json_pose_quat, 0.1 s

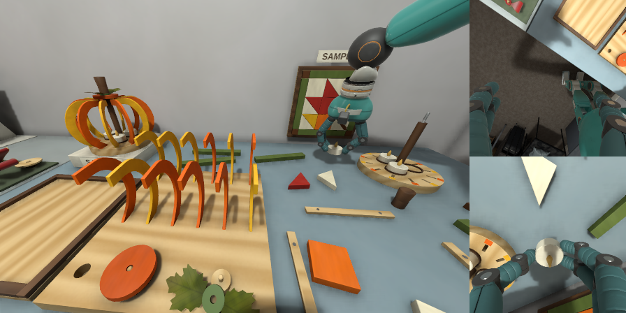R 438 -483 40, 8 -14 -99, 88 47 0, 30, tips 0 -23 145, 12 24 147, -12 24 147. L 300 371 316, 0 0 -100, 0 -100 0, 126, tips 0 75 145, 12 -74 147, -12 -74 147. Base. Head -25 29. Camera 191 -39 234, 79 -37 -48, -43 -90 0
{"right": {"position": [0.438, -0.483, 0.040], "rotation": [0.071, 0.514, 0.854, -0.041], "gripper": 0.030, "thumb": [0.000, -0.023, 0.145], "index": [0.012, 0.024, 0.147], "middle": [-0.012, 0.024, 0.147]}, "left": {"position": [0.300, 0.371, 0.316], "rotation": [0.001, 1.000, 0.001, 0.002], "gripper": 0.126, "thumb": [0.000, 0.075, 0.145], "index": [0.012, -0.074, 0.147], "middle": [-0.012, -0.074, 0.147]}, "base": [0.000, 0.000, 0.000], "head": [-0.441, 0.499]}

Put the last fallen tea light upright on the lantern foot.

{"right": {"position": [0.422, -0.499, 0.085], "rotation": [0.074, 0.446, 0.891, -0.035], "gripper": 0.016, "thumb": [0.000, -0.012, 0.142], "index": [0.012, 0.014, 0.145], "middle": [-0.012, 0.016, 0.145]}, "left": {"position": [0.299, 0.371, 0.316]}}
